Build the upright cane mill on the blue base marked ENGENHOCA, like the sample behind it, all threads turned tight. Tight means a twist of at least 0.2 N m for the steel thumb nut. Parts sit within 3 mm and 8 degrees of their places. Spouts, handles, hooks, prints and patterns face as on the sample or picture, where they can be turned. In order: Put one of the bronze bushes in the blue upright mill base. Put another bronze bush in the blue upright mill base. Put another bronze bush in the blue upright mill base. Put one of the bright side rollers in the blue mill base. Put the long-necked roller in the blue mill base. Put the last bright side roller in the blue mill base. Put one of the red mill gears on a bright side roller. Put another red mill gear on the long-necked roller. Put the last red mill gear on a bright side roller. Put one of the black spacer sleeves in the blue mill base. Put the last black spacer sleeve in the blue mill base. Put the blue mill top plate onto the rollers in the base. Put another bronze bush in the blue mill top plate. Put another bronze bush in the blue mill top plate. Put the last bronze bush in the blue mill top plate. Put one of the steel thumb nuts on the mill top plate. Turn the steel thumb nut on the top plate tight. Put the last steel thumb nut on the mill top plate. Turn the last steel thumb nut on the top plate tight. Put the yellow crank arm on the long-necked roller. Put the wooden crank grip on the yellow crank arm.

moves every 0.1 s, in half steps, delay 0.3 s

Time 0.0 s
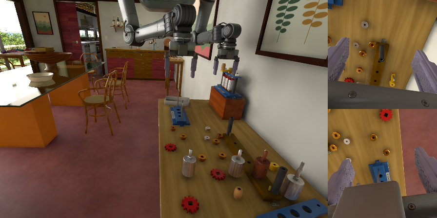C523 R514536419500600500400500495094e458499487 L581544482500600500600500505094e555499568

hold
B500498499
B500491497
B500482494
B500473491
B500465489
B501457487
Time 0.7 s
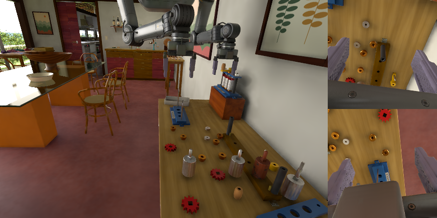C523 R512536419500600500400500496094e457499487 L579544481500600500600500504094e554499567

B502451484
B502445482
B503441481
B504437479
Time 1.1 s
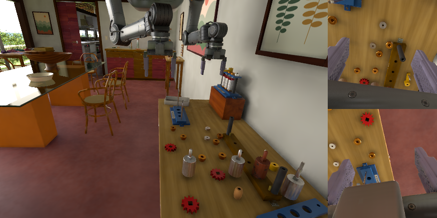C523 R490536418500600500400500499094e440499488 L560544477500600500600500501094e540499565

B505434478
B506433478
B507433478
B508434479
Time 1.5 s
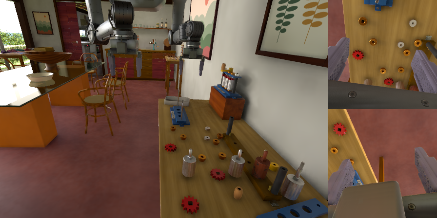C523 R456536416500600500400500506094e411499489 L529544471500600500600500494094e516499560

B507436480
B507439480
B506444481
B506450483
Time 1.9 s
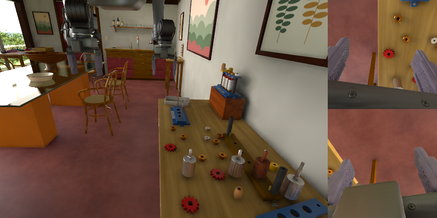C523 R418536415500600500401500512094e378499491 L495544465500600500599500488094e487499554

B505456486
B504463488
B503471490
B503480493
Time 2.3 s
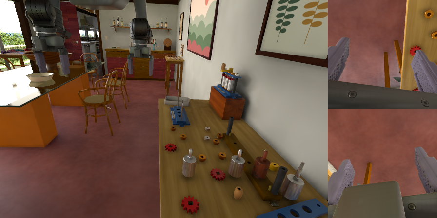C523 R387536416500600500402500518094e350499494 L466544462500600500598500482094e463499551

B502488496
hold
hold
hold
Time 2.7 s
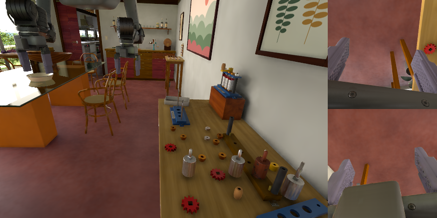C523 R372536417500600500402500521094e336499496 L452544461500600500598500479094e450499550

hold
hold
hold
hold
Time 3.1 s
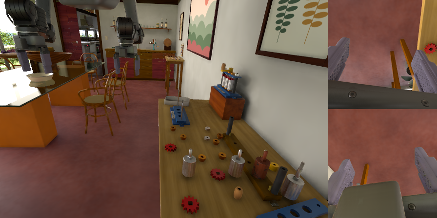C523 R372536417500600500402500521094e335499497 L452544460500600500598500479094e449499550

L501500499
L504496493497500500500
L509492487496498499500
L516488477493496499500
L524482468490494499500
L529476464487494499500
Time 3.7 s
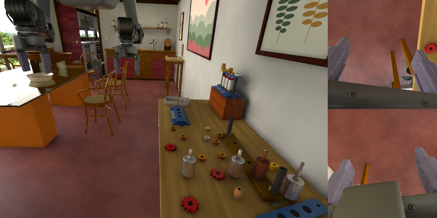C523 R372536417500600500402500521094e335499497 L453544460500600499598500479094e449499550

L535472456484492499500
L542466452481490496500
L548460449480488495500
L555456447479484496500
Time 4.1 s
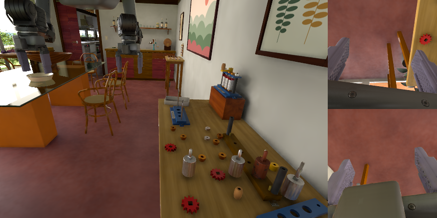C523 R372536417500600500402500521094e335499497 L458540453501600492599498483094e447501546

L558452447476478499500
L562448448476472499500
L566444453475464501500
L569442455472458504500e482512440
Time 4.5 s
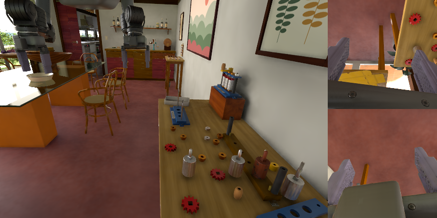C523 R372536417500600500402500521094e335499497 L468531442505597477600494494094e443505537

L571440459471454508500e475510433
L571440465469450512500e479506429
L575440472468446514500e481504427
L576442481467444518500e481500424
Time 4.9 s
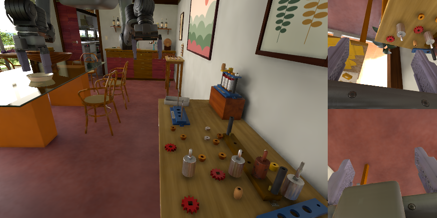C523 R372536417500600500402500521094e335499497 L483519431511591460598497521094e440508524

L575444490465442522500e480494421
L573448498465440525500e477490419
L571456506466440528500e476484417
L566464515464440532500e476478417
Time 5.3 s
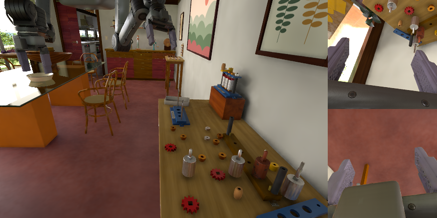C523 R372536417500600500402500521094e335499497 L499505425520581445580518557094e435509507

L559474522463438537500e473472417
L549486527463438539500e472466419
L539498528463440542500e472460419
L529510530463440545500e473454420
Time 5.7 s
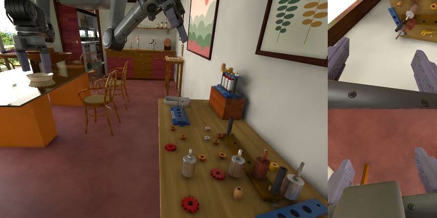C523 R372536417500600500402500521094e335499497 L515495427531570436541551576094e430505487

L517522529463442548500e472448425
L507532528466444551500e472442427
L504540528469444548500e477438431
L520548543487444529500e487438438
